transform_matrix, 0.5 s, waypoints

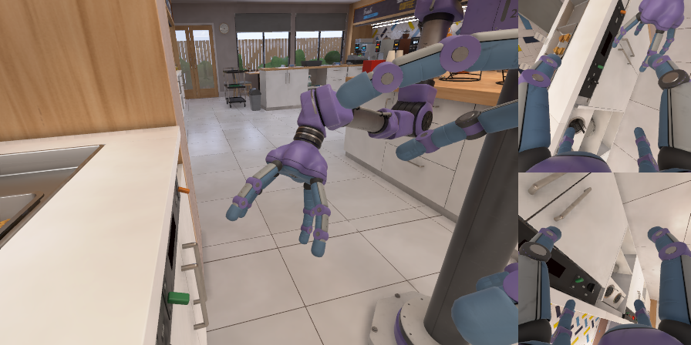R 693 -188 834, 61 17 -77, -11 98 14, 195, tips 0 -110 179, 109 0 179, 0 109 179, -109 0 179. L 726 78 1032, 44 -64 -63, -80 -60 4, 195, tips 0 110 179, 110 0 179, 0 -110 179, -110 0 179. Camera 948 151 1144, -50 -76 -41, -83 56 -4
right matrix: -0.784 -0.106 0.611 0.693 0.002 0.985 0.174 -0.188 -0.620 0.138 -0.772 0.834; gripper: 0.195; thumb: 0.000 -0.110 0.179; index: 0.109 0.000 0.179; middle: 0.000 0.109 0.179; ring: -0.109 0.000 0.179
left matrix: 0.401 -0.801 0.444 0.726 -0.484 -0.597 -0.640 0.078 0.778 0.041 -0.627 1.032; gripper: 0.195; thumb: 0.000 0.110 0.179; index: 0.110 0.000 0.179; middle: 0.000 -0.110 0.179; ring: -0.110 0.000 0.179

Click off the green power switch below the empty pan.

right matrix: -0.788 -0.108 0.606 0.663 0.001 0.984 0.177 -0.200 -0.616 0.140 -0.775 0.848
left matrix: 0.402 -0.800 0.445 0.726 -0.485 -0.598 -0.638 0.078 0.777 0.040 -0.628 1.032
